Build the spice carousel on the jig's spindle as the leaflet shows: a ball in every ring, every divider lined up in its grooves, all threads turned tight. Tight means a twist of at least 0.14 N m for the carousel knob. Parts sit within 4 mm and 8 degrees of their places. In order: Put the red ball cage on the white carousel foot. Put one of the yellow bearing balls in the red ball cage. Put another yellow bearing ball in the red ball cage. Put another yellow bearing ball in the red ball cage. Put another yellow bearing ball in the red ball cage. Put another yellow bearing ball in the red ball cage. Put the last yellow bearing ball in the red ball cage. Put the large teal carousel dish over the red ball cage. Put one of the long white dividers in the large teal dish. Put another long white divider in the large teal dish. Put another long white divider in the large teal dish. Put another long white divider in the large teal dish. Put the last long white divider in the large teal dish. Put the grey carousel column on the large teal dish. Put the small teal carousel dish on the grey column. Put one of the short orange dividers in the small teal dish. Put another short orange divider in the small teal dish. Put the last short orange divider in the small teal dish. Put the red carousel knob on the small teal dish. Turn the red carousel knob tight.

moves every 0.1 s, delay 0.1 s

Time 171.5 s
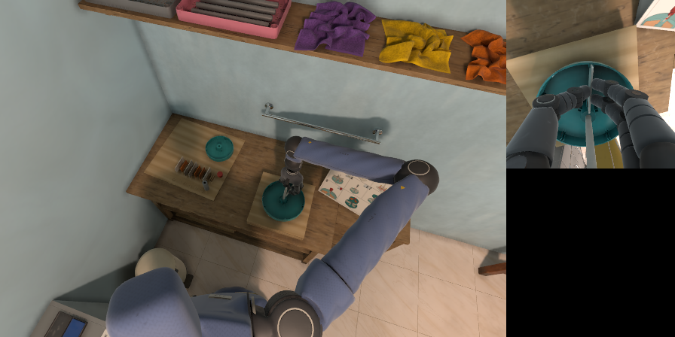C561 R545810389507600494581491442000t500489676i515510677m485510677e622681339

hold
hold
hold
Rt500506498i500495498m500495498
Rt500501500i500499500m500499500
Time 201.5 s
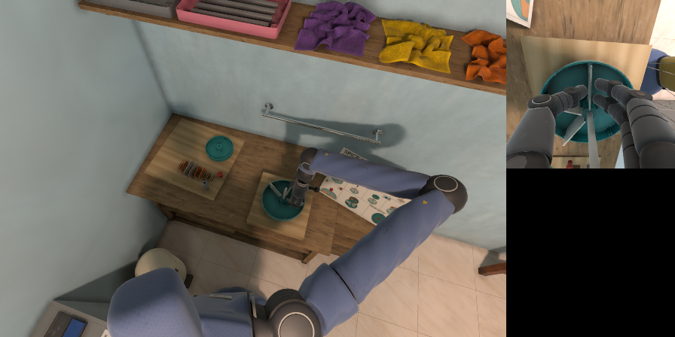C561 R551805373497600492468491406008t500484676i515515678m485514678e634676323

R505478523500514500500t500505499i500497499m500496499
R506487534500519500500t500507497i500494498m500494498e494494507
R505495541500523499500t500500501i500500501m500499500
R492499541500524499500t500496501m500503501
R476502536501524500500t500495503m500504502
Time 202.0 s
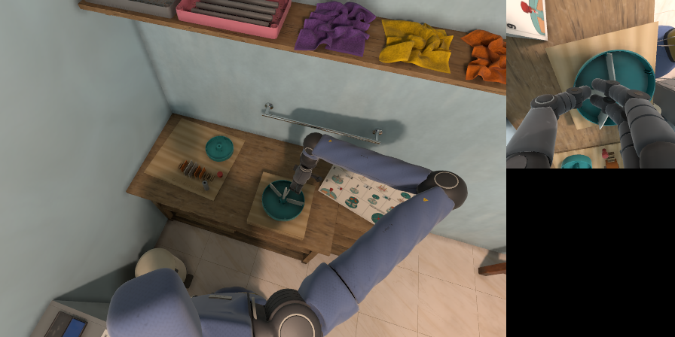C561 R552800392495600493437491423002t500487676i515513678m485511677e629674329

R463503529501521500500e474501531
R455503524501519499500e470501534
R449503521501517499500e467503535
R447503518501515500500e466505533
R446504515501514500500e466505531
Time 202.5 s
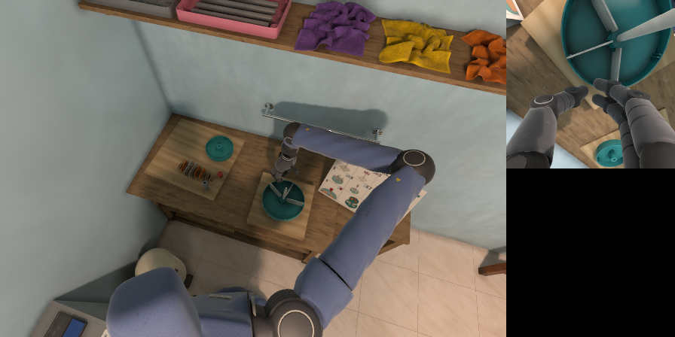C561 R529802406494600495414493449007t500485677i515514678m485514678e612674348

R444504514501513500500e463507531
R444504512501512501500e462509529
R443503512501512501500e460509528
R443504511501512500500e459509527
R444504511501512500500e458510525
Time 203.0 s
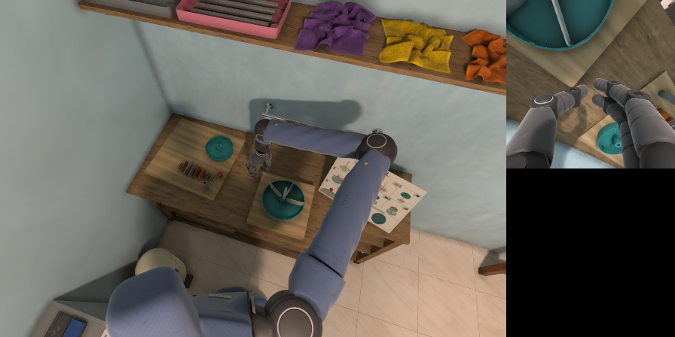C561 R499805414494600498405493471007t500485677i515514678m485514678e590677364

R443505511500513500500e456511524
R444505511500512500500e456513522
R444504511501512501500e456513519
R443504511501513501500e453512518
R443504511501513500500e449514517
